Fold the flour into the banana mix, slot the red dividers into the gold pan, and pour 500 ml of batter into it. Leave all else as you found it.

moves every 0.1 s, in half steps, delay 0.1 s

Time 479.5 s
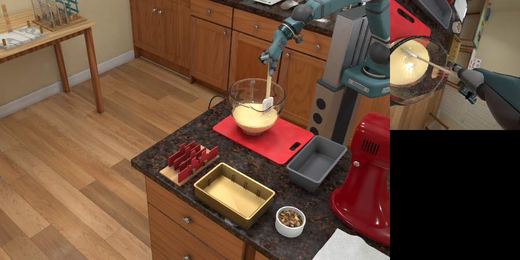C537 R559669592425561525484521403000t566595579i523546558m505545553e677623648

R472486500503498506500
R488496500
hold
hold
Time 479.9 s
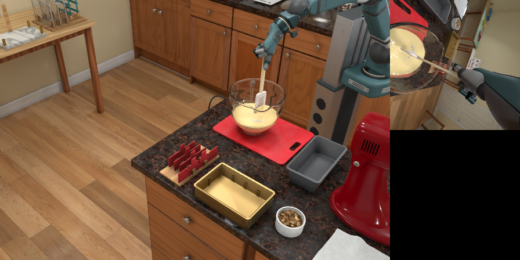C537 R554666592423559526485522404000t566595579i523546558m505545553e675624647

hold
hold
hold
R520508505500502496500
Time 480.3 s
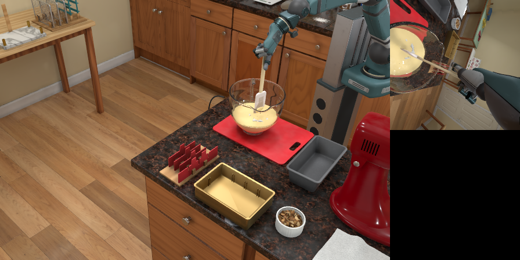C537 R554666592423558526485522404000t566595579i523546558m505545553e675624647

R536522509498502492500
R532552509498502495500
R511576509501500498500
R479568520506498506500
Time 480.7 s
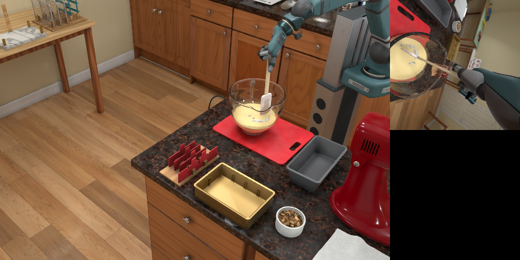C537 R560674593425561526484522404000t566595579i523546558m505545553e678622649

R458536534511496513500
R452484540513494514500
R462446531512496511500i501501497
R484430507504498505500i500501499m500501499
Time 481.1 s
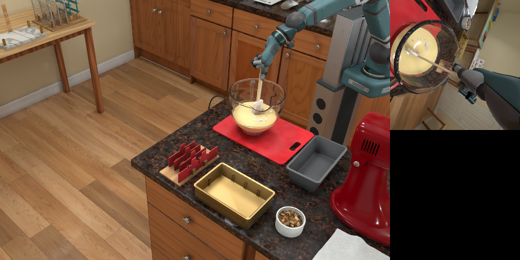C537 R553679599421554528485527405000t566595579i523546558m505545553e675624649

R513440482495502497500i500501497m500502499
R536474456488504489500i500501499m500501500
R543514444484506484500m500501499
R528556458488504489500
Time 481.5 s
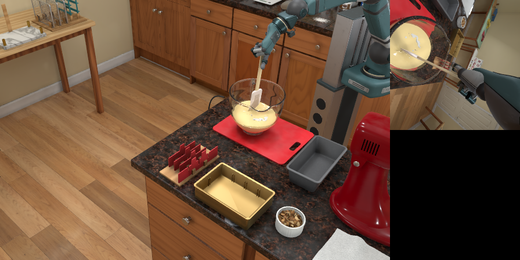C537 R556668595422557526485524404000t566595579i523545558m505545554e677623648

R506580485497502496500m500501499
R477564517507498508500i500501497m500502499
R452526537514494517500
R449476542515494518500
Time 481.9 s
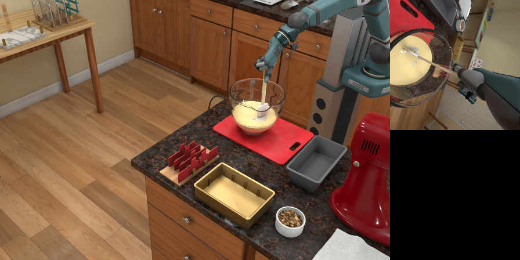C537 R554681594422557526485524404000t566595579i523545558m505545553e673625648

R460438535511496513500i500501499m500501500
R491426516504500505500
R523438497496502495500i500502497m500502499
R554472478490506485500
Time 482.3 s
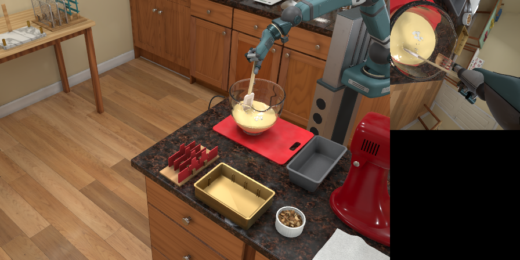C537 R548671599418550528485528405000t566595579i523545559m505545554e673625649

R569512472487508481500i500501499m500501500
R550552480492506486500i500501499m500501499
R516574495498502495500
R476562519506498506500
